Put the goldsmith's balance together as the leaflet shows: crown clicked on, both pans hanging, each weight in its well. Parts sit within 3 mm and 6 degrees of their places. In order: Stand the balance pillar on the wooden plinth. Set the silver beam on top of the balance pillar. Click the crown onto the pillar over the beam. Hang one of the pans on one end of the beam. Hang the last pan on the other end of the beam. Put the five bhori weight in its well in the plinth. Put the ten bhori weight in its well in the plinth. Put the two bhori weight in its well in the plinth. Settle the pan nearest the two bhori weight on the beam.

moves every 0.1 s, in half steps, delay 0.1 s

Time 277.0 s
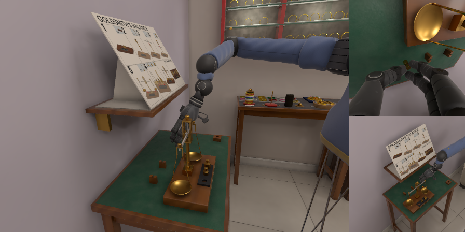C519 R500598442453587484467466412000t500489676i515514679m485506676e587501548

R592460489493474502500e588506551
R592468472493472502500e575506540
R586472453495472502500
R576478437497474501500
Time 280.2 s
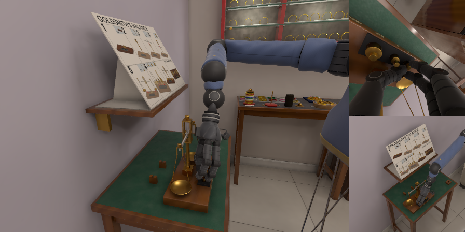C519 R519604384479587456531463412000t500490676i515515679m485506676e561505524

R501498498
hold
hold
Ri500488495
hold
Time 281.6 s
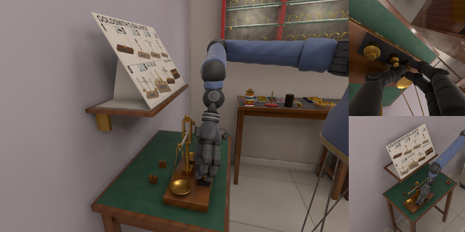C519 R519604384479587456531463412001t500488676i515516679m485506676e561505524

Rt500489501i500508499m500511501
Rt500478501i500517499m500519502
Rt500471501m500521502
Rt500471501i500510500m500516501
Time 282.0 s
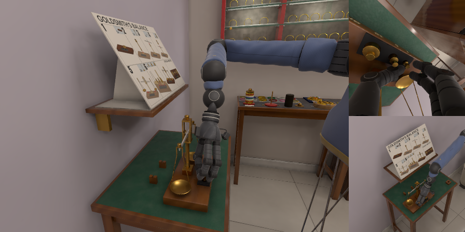C519 R519603384479587456531463412021t500480674i515527678m485520677e561505524

Rt500474501i500503500
Rt500477502m500504500
Rt500479503
Rt500480504
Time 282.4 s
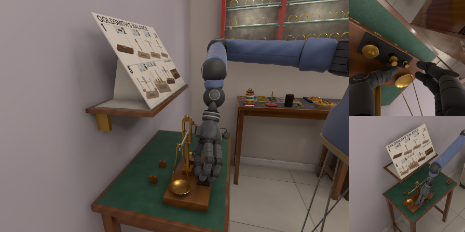C519 R519602384479587456531463412043t500467672i515533678m485532678e561505524

Rt500480505
R502500505
R508488513t500480506
R516462514t500500502
R527438513t500509501
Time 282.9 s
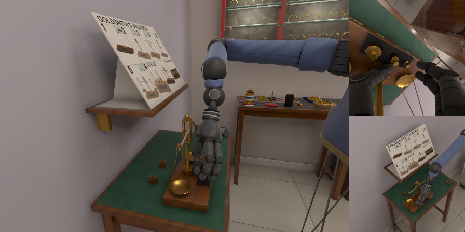C519 R520602386479588457531464412060t500451677i515533678m485533678e562504525

R542424506t500515499e527452520
R554424497t500512498e525446515
R558430492
R556440490
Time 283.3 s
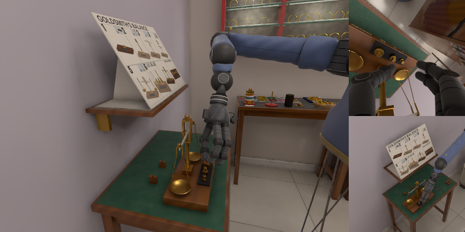C519 R528587388479587456531463412048t500462677i515533678m485533678e567494529

R548454491
R537466491
R523480493
hold
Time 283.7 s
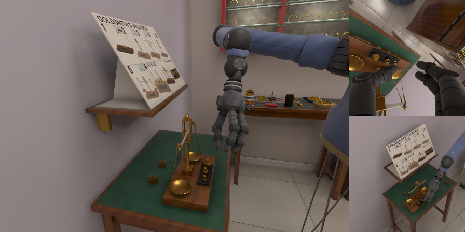C519 R538577386479587456531463412045t500465676i515533678m485533678e569487529

hold
hold
hold
R495492496501506498500t500505500i500495500m500495500
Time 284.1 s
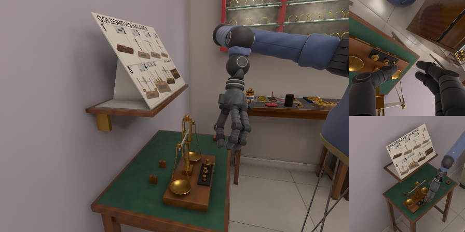C519 R539576386479587456531463412045t500465676i515533678m485533678e569486529

R486486493502514494500
R476480490501522490500t500505500i500495500m500495500e489476482
R470476488502528488500t500501500i500499500m500499500
R466472488503530486500t500503499i500497499m500498499
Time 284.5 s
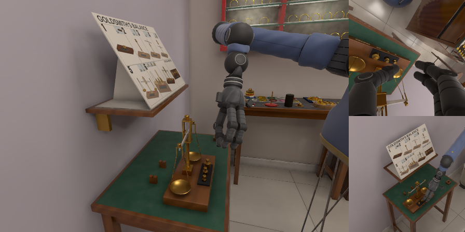C519 R536574385479588458520462410036t500470676i515529678m485528678e568483526

R464470488503532484500t500503500i500498500m500498500
R464470488503534484500t500502500
R464470488503534486500t500504499i500497499m500497499
R464472488503534486500t500499500i500501500m500501500e484474467
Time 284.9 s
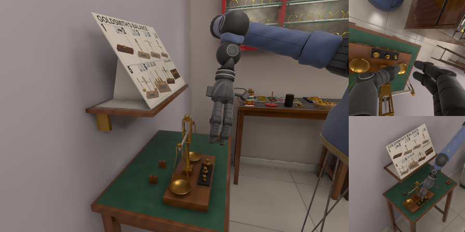C519 R528568383480592465494463407031t500473676i515527678m485527678e563476518

R462474487503534486500t500502500i500498500m500499500e484474467
R462472487503532486500t500504499i500497499m500497499e483480464
R462474487503532484500t500507498i500494499m500495499e481484464
R462476487503534484500t500498501i500501501m500501501e483482464
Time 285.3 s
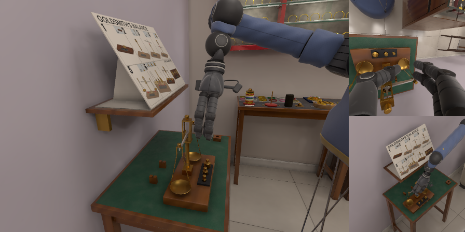C519 R520562381483594471467467412028t500475676i515525678m485525677e559470510

R463478485503534486500i500503501
R463480485503534486500m500503501
R462484487503532486500
R463494485503530486500e486482461
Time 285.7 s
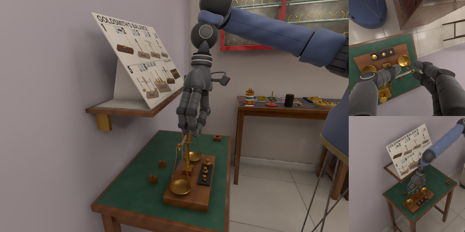C519 R511558378488596477442474423029t500473677i515525678m485525678e555467501

R467504485502528488500e491470459
R474516485501522492500e489486469
R483522488501514496500
R492516493501506498500
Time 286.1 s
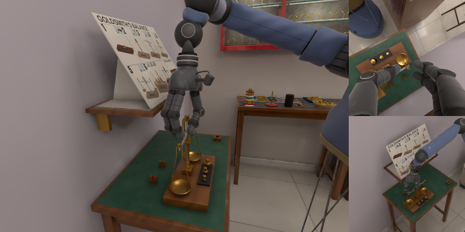C519 R504559376493598480425481436030t500473677i515526678m485526678e553462492

R499504497500502500500
hold
hold
R501512496t500504500i500496500m500496500
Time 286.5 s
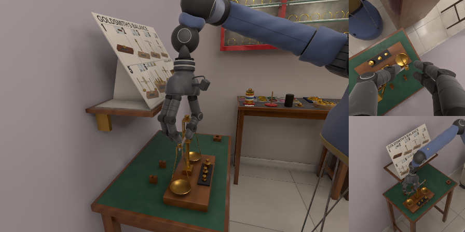C519 R503562375493598480423482438030t500473677i515526678m485526678e552464491

R499528496t500505500i500495500m500495500
R498530495499502502500t500505500
R500520494t500505500i500495500m500495500
R502508494t500505500i500495500m500495500
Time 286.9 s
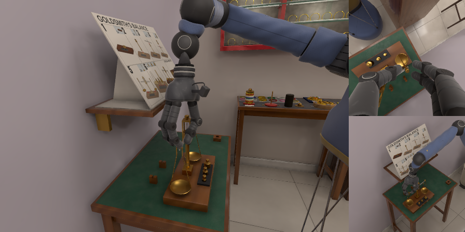C519 R502566375493598480423482439022t500477677i515522678m485522678e550467491

Rt500505500i500495500m500495500
Rt500505500i500495500m500495500
Rt500505500i500495500m500495500
Rt500505500i500495500m500495500
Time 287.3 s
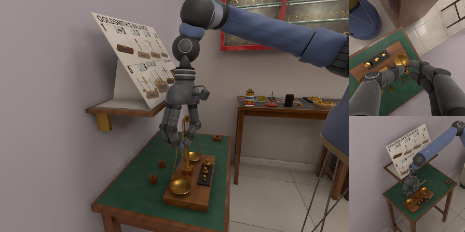C519 R502568374492598480423481439011t500483677i515516678m485516678e550468491

Rt500505500i500495500m500495500
Rt500500499i500495500m500499500
Rt500500499i500495500m500500499
Rt500503499i500499500m500497499
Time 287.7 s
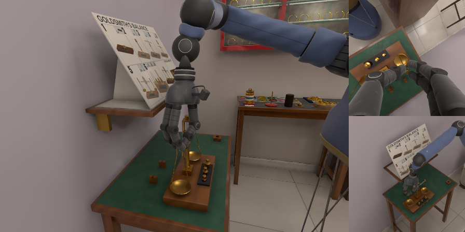C519 R502568374492598480423481439003t500487677i515511678m485514679e550468491

Rt500507498i500499498m500494498
Rt500510497i500497498m500492498
Rm500492497
Rm500491497
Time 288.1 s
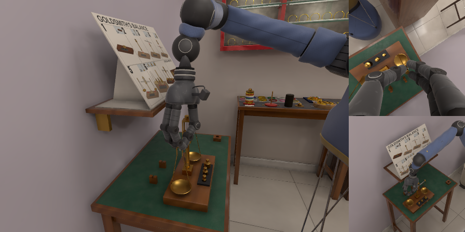C519 R502568374492598480423481439000t500488676i515508677m485514679e550468491

Rt500506497
R503494499m500490496
R503492499
R503490497
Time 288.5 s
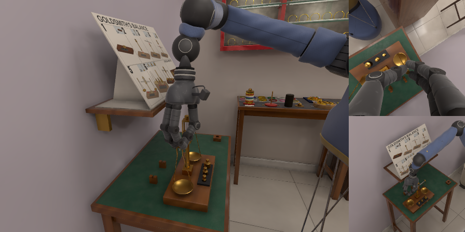C519 R502567374492598480423481439000t500489676i515506676m485514679e550468491

R503490497
R503492497499500504500
R505494498498500506500
R506496500
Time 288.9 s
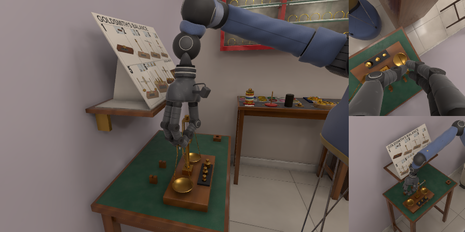C519 R503566374491597480423480439000t500489676i515506676m485514679e550467491

R504498499499502504500
R503502497
R503504497
R501504498
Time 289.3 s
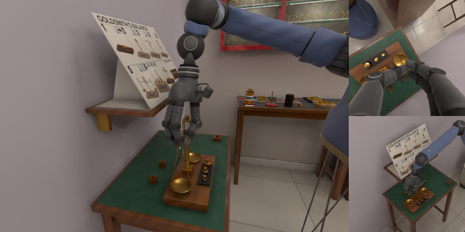C519 R503566374488597478423477440000t500489676i515506676m485514679e551467493

R501502498
R503502499
R503502497
hold
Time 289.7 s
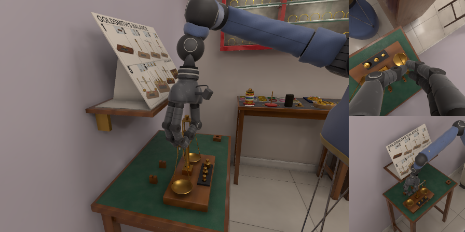C519 R503567375488597478423477440000t500489676i515506676m485514679e551468493

R501500496
hold
hold
hold
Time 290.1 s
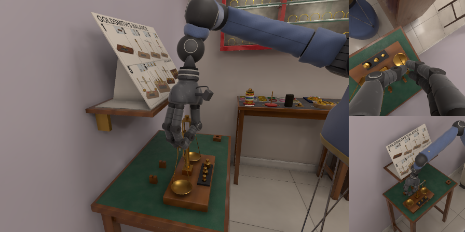C519 R503568374488597478423478440000t500489676i515506676m485514679e550468493

hold
Rt500503499m500495498
Rt500499500m500499500
Rt500498500i500502500m500502500
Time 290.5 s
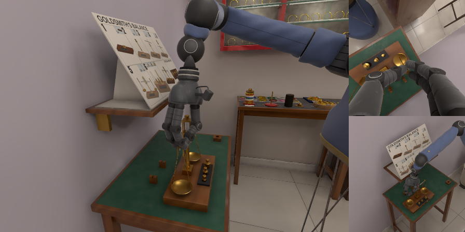C519 R503568374488597478423478440000t500489676i515506676m485514679e550468493

Rt500497500i500503500m500503500
Rt500497499i500505500m500504499
Rt500492500i500510501m500507500
Rt500488500i500516501m500510499
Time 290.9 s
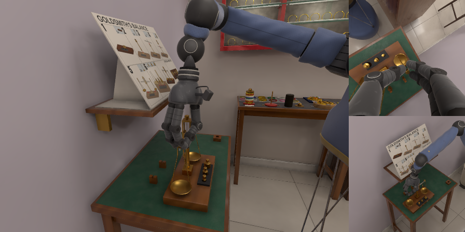C519 R503568374488597478423477440004t500486676i515508676m485517679e550468493

Rt500489501i500514502m500508500
Ri500510501m500504500
hold
Rt500499500
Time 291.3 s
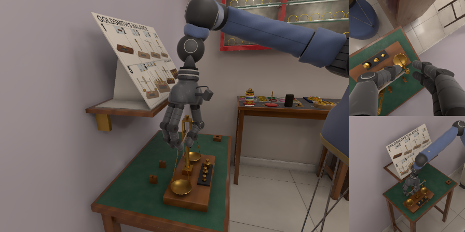C519 R503568374488597478423477440028t500474677i515523678m485526678e550468493

hold
hold
hold
R504488501
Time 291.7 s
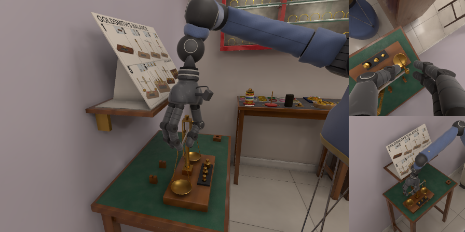C519 R503568374488597478423477440030t500473677i515525678m485526678e550468493

R506468506e513480506
R513446517
R523430533
R531428553501504498500
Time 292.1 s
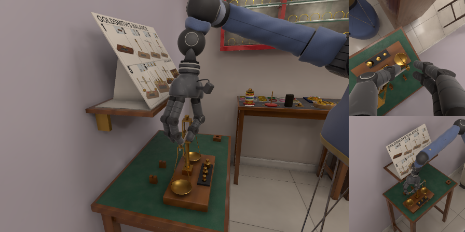C519 R504562376488597478423477440030t500473677i515525678m485526678e553464495

R536434569501506498500e555470561
R535450582501506498500e560480571
R532468591501504498500e565488577
R528492596501504496500e571480571
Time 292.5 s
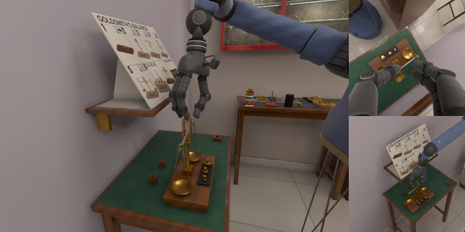C519 R511548391488597479421477443030t500473677i515525678m485526678e565458509

R524514597501506496500e567490565
R519534587501506496500e550518564
R511550573501504496500e529538552
R505554553503504497500e513538536
